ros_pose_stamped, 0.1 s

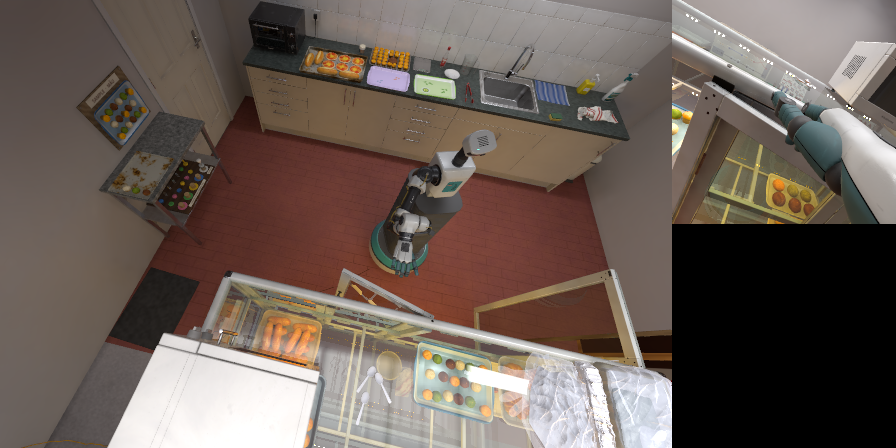R 571 -459 497, 48 -2 -88, 81 -38 45, 0, tips 65 96 79, 23 80 105, 5 84 111, -13 78 106, -32 68 91. Base. Camera 855 -868 1612, -44 11 -89, 12 99 6
pose: {position: {x: 0.5715, y: -0.4588, z: 0.4967}, orientation: {x: 0.807, y: 0.536, z: 0.201, w: 0.143}}
gripper: {position: 0.0000}
thumb: {thumb_x: 0.0647, thumb_y: 0.0959, thumb_z: 0.0794}
index: {index_x: 0.0233, index_y: 0.0805, index_z: 0.1047}
middle: {middle_x: 0.0046, middle_y: 0.0841, middle_z: 0.1107}
ring: {ring_x: -0.0132, ring_y: 0.0782, ring_z: 0.1057}
little: {little_x: -0.0319, little_y: 0.0685, little_z: 0.0914}
base: {forward: 0.0000, left: 0.0000, turn_left: 0.000}

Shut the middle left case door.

pose: {position: {x: 0.5986, y: -0.5122, z: 0.4931}, orientation: {x: 0.814, y: 0.533, z: 0.191, w: 0.127}}
thumb: {thumb_x: 0.0642, thumb_y: 0.0960, thumb_z: 0.0793}
index: {index_x: 0.0233, index_y: 0.0804, index_z: 0.1047}
middle: {middle_x: 0.0046, middle_y: 0.0843, middle_z: 0.1113}
ring: {ring_x: -0.0133, ring_y: 0.0781, ring_z: 0.1059}
little: {little_x: -0.0320, little_y: 0.0689, little_z: 0.0918}
base: {forward: 0.0000, left: -0.0001, turn_left: 0.000}
